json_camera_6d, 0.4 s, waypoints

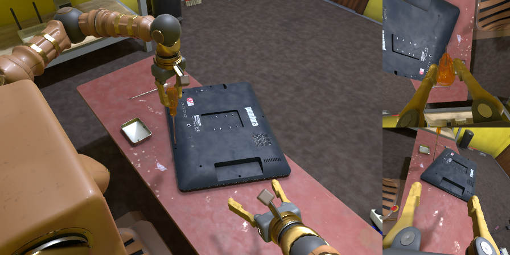R 148 160 700, -28 -30 91, 92 -34 17, 100. L -57 -88 862, 1 67 74, -71 53 -47, 31. Camera 846, -1 -68 -74
{"right": {"position": [0.148, 0.160, 0.700], "rotation": [-0.263, -0.891, -0.371, 0.923, -0.344, 0.171], "gripper": 0.100}, "left": {"position": [-0.057, -0.088, 0.862], "rotation": [0.708, 0.515, -0.484, -0.706, 0.529, -0.471], "gripper": 0.031}}

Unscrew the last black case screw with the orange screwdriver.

{"right": {"position": [0.148, 0.160, 0.700], "rotation": [-0.263, -0.891, -0.370, 0.923, -0.344, 0.172], "gripper": 0.100}, "left": {"position": [-0.057, -0.088, 0.862], "rotation": [-0.267, 0.713, -0.649, -0.964, -0.189, 0.189], "gripper": 0.022}}
